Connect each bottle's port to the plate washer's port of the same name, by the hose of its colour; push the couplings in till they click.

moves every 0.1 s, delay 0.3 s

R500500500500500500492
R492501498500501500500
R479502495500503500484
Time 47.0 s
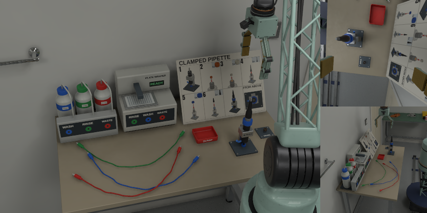C537 R593725617500600500478500597176e589557533

R465503492500504500500
R454504490500506501489
R448505488500507501500
R447505488500507501492
R447505488500507502500
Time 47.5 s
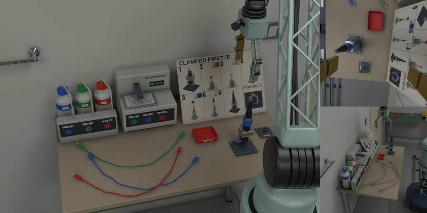C537 R579726614500600500484500599152e583557532

R447505488500507503492
R447505488500507503500
R447505488500507503491
R447505487500507503500
R447505487500507503492
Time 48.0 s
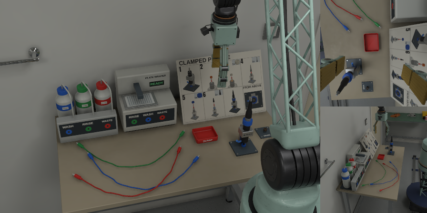C537 R550729608500600501498499600137e568557530

R446505488500507503500
R446506488499507503492
R447505488499507503500
R447505488500507503492
R447505488500507503500
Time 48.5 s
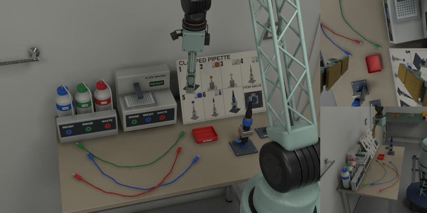C537 R522732601499600502512498599112e554558528

R446506488500507503492
R446506488500507504500
R446506488500507504492
R447507488500507503500
R446508489500507503492
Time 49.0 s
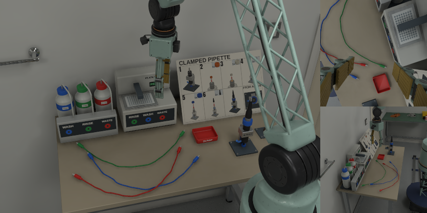C537 R496734595498600503524498597096e541561527

R447510488500508503500
R448511489500508503492
R447514488500507503500
R448516488500507503492
R449519489500507503500
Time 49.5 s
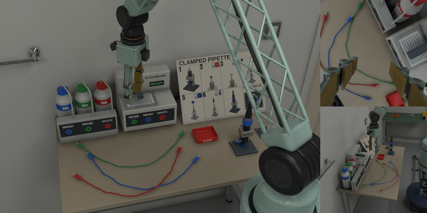C537 R467738589497600504538498592077e525567525

R451522490500507503491
R453526490500507503500
R455529490500507503500
R458534491501507503500
R461539492501507504500
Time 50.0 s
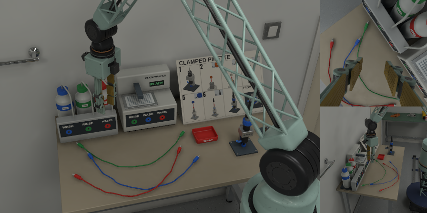C537 R440748583497600504551498586056e506577525

R467543493501507504500
R473545494500507503500
R479542496500506503500
R485533498501504503500
R492520498
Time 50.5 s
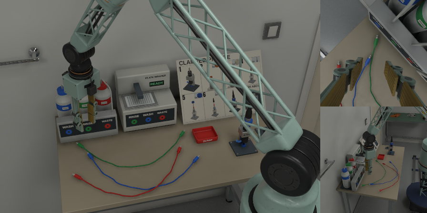C537 R420768578496600505562499579056e488593527

hold
hold
hold
R500502502500500500474
R498509508500501500500
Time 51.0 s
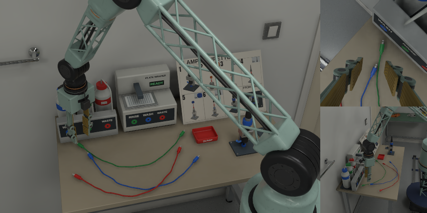C537 R414780577494600506566500575056e479603529

R495517514
R493528520
R493535522500501501500
R494538518500501501500
R497535511
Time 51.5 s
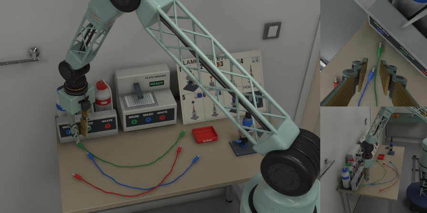C537 R412787582494600506566500575030e477610534

R499526504
R500517501
R500507500
hold
hold
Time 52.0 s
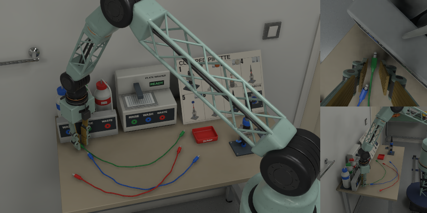C537 R411802588494600505567500574030e472623541

R500500500500500500471
hold
hold
hold
hold
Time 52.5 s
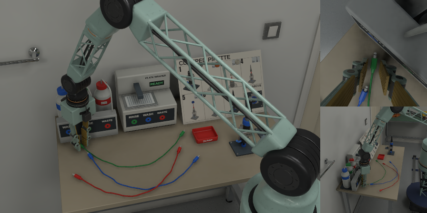C537 R411803588493600505567500574026e472624541

hold
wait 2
R501493497500501500500
R502487495500503500500
R503483494500508500500
R504485496500513500500
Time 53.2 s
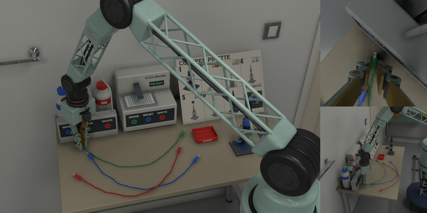C537 R411803587493600505568501574013e472623541

R506487497500517499500
R508487498500518499500
R511489499499518499500
R513491501499518499500
R513493504500518499500
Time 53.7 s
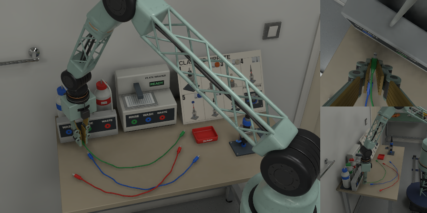C537 R413795585494600507582501557013e474617537

R512494506500517499500
R509495509500513499500
R505497511500508499500
R502499507
hold
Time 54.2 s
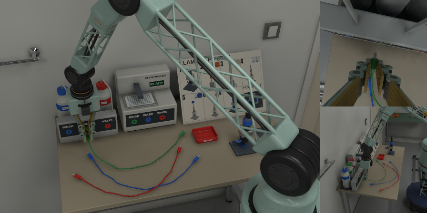C537 R420791588497600508597501526013e478612537

hold
hold
R499500505
R498499510
R498500511499500501500
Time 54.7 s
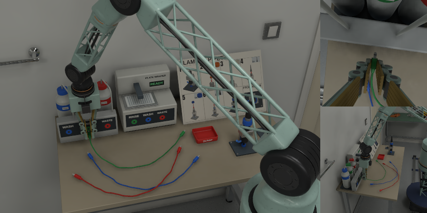C537 R420790589498600509597500523013e478612538

R498500509
R498500509
R497500510
R497500511
R497500510
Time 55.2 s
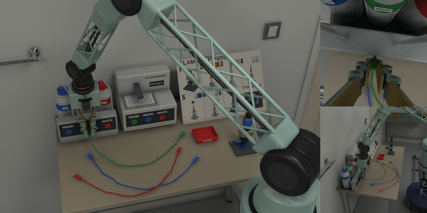C537 R419790594498600507597501524013e479614541

R497500510
hold
R498500506
hold
hold
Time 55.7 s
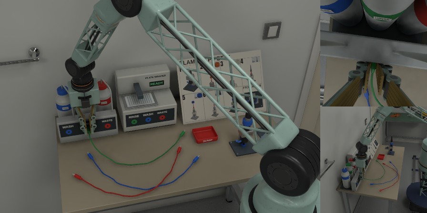C537 R419790596498600506597500524013e479616543

R499500503
R500500500502500500516
hold
hold
hold
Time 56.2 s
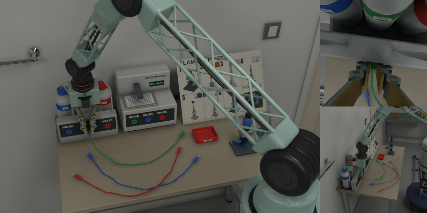C537 R419790596498600507597501524013e479615542

hold
hold
R500498499
R501490496
R502482492
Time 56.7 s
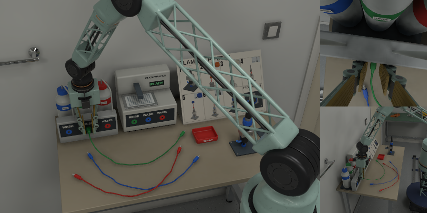C537 R419790597498600508597500524030e479615542

R503479483500497500500
R505483473500494500500
R506491467500489500500
R506498465500485500500
R505506466499484499500
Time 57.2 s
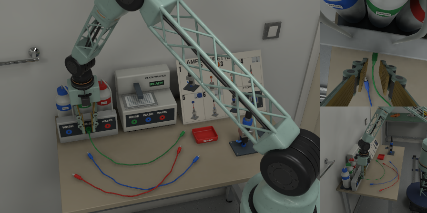C537 R420782589497600509596501528030e481606536

R505511468499484499500
R504514476499488499500
R503513484499493500500
R501509492499497500500
hold
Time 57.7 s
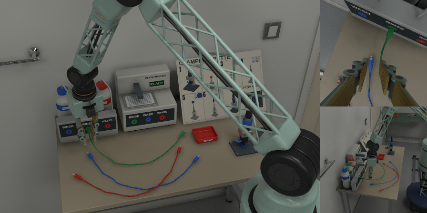C537 R423785573495599509586500552030e480602529

R500500500
hold
R500501500
R498508499
R497516498499500499500
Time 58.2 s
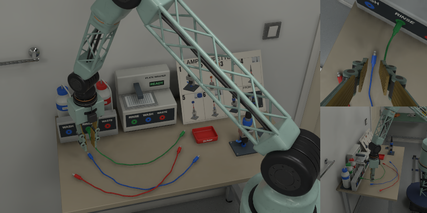C537 R423788570494600508583500555030e479603528

R499519499
R501518501
R503518502
R502519502
R502517500
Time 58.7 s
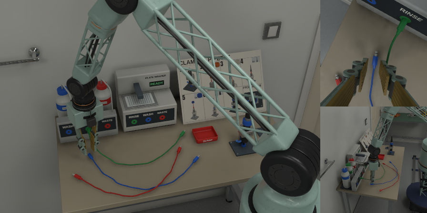C537 R423795570496600507583500555030e475609531

R501514499500500500500
R500508500
hold
R500500500
R500501500500500500470
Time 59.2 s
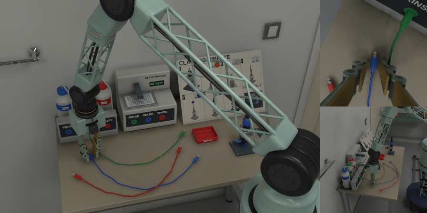C537 R424803570496600506583500555030e473614533

hold
hold
hold
hold
hold
hold
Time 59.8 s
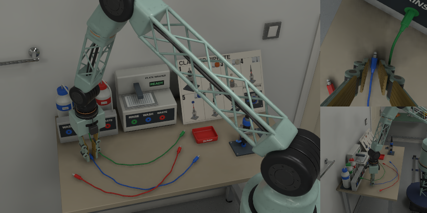C537 R424803570496600506583500555014e472615533

hold
R500488500
R499474500
R496462501500501500500
R490461504500503500500
R474474511499509499500
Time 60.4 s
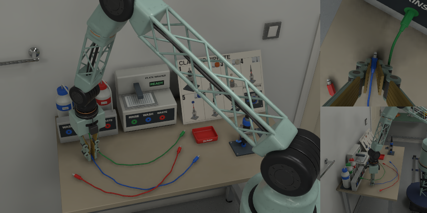C537 R423802570496600507583500555013e473613533

R460490516499515499500
R454504522500518499500
R459507523501517501500
R470508523502513502500
R482509520501509502500
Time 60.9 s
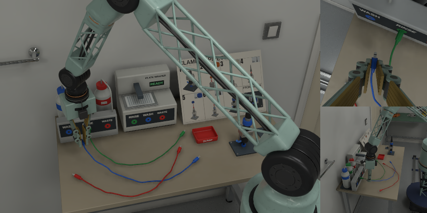C537 R413787574497600506590500544013e475608529

R492506512
hold
R500500500502500502500
hold
hold
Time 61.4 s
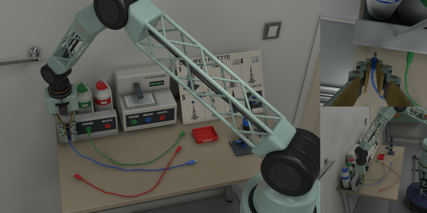C537 R400790585499600506597499524013e468621533

hold
hold
hold
R499501503
R498502507499500499500
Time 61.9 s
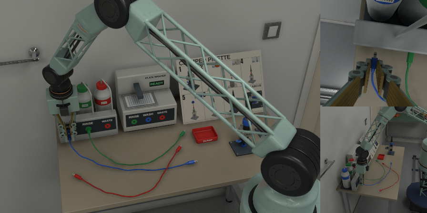C537 R400790585498600508597500524013e469620533

R498501509
R498501508
R498499509
R498500510501500501500
R497501511
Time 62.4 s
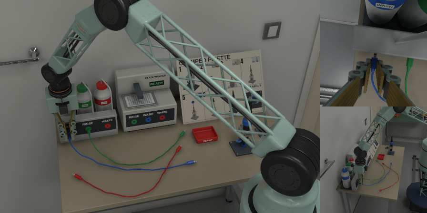C537 R399790588499600506597499524013e468622535

R497501510
R497501510
R497501509
hold
hold
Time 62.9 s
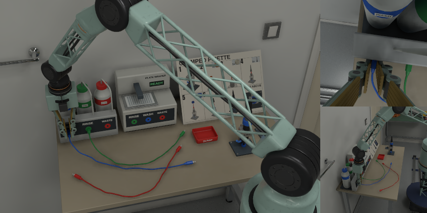C537 R398790591499600506597499523013e468624536

hold
R499501503
R499501501501500501516
R500501501
hold
hold
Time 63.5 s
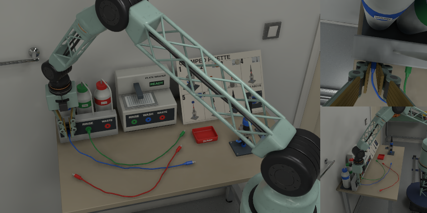C537 R398790591499600506597500524013e469624537

R500498499
R501489495
R503480490
R506479481500497500500
R509487472500493499500
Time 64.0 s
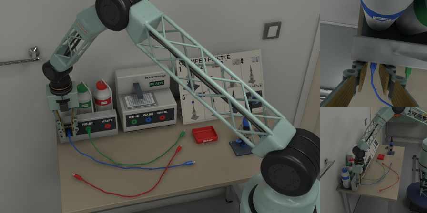C537 R398790591498600507597500524030e469623537

R511494467500488499500
R512498465500485499500
R512501465499483499500
R512504465499483499500
R512504465499484499500
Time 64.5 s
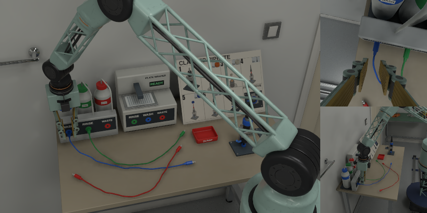C537 R402783580497600508594500533030e472612529

R512504465499484499500
R512505466499483499500
R512507466499483499500
R512509467498484499500
R511511468498485499500
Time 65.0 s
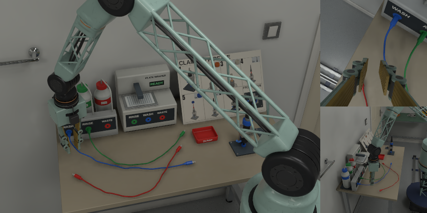C537 R408784561494600508579500561030e472604520

R509512473499489500500
R507513480499493500500
R504508490
R501503497
hold
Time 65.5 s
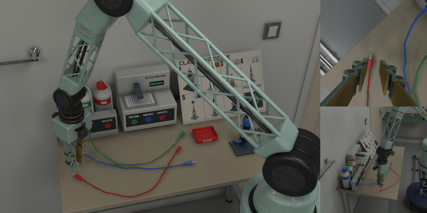C537 R414790543492600506558500581030e470602512

hold
R500509500500499500500
R500517500
R500524501500499500500
R500522501
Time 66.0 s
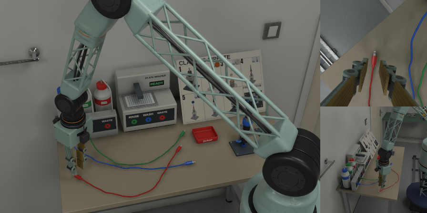C537 R415791541493600505557500582030e470602512

R501518500
R500512500500500500500
R501506499
hold
R500500500
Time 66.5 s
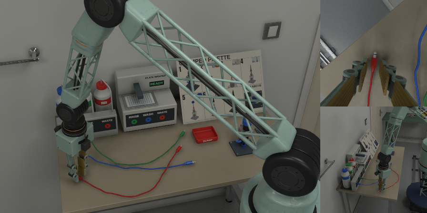C537 R415803541493600505556500583030e464611515

R500500500500500500470
hold
hold
hold
hold
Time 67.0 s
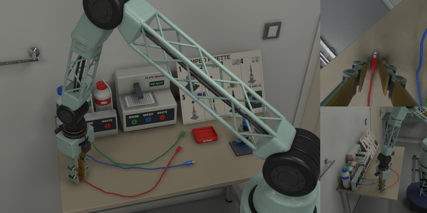C537 R415803541493600504556500583030e464611515

hold
hold
hold
R500487500500501500500
R501473503500503500500
R508465513500509500500
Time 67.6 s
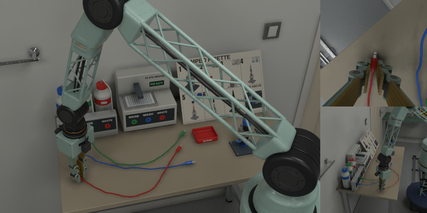C537 R415803541493600504556500583013e464611515

R515469527499514500500
R523480539499517499500
R527489545499518499500
R527496548500518499500
R528496548501518499500
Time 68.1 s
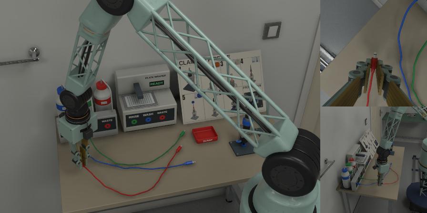C537 R420790549493600505568501574013e472602516

R528497548502518499500
R527499548502519499500
R523502549501518499500
R517505548501517499500
R510508539501513499500
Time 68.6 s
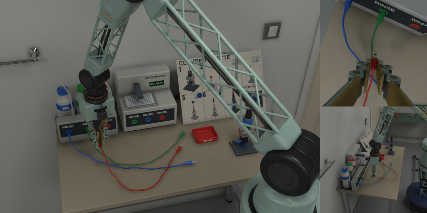C537 R436787577496600506590501543013e486600535

R503510528502508499500
R500507515503504500500
hold
hold
hold
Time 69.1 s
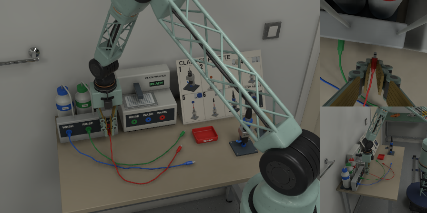C537 R441790595498600506597501524013e489606545

hold
hold
R499500504499500499500
R498500508
R498500509
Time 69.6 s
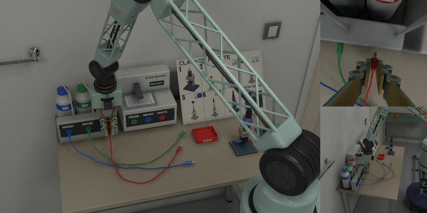C537 R441790595497600508597501524013e489606545

R498500508
R498499509
R498500510501500500500
R497500511
R497500510
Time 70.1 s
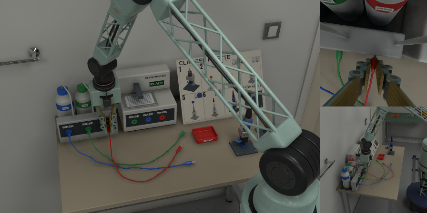C537 R440790599499600506597500524013e489608547

R497500510
R497501509
R498500506
hold
R498500506
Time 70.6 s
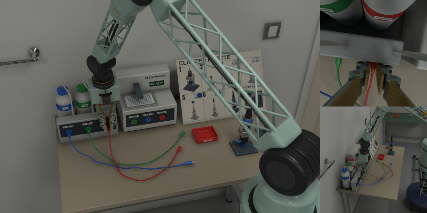C537 R440790601499600506597499524013e489610548

hold
hold
R499500503
R500500500501500501516
R500500500
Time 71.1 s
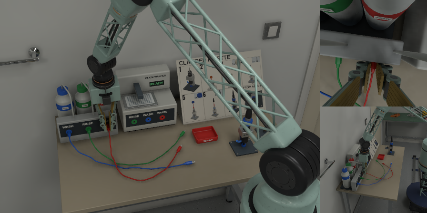C537 R440790601499600506597499524013e489610548

hold
hold
R500498499
R502489497
R507479494
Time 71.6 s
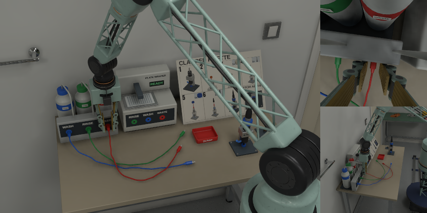C537 R440790601498600507597500524030e489609548

R523478495500503500500
R540486499500507499500
R549494503499510499500
R551499504499512499500
R552503505499514499500
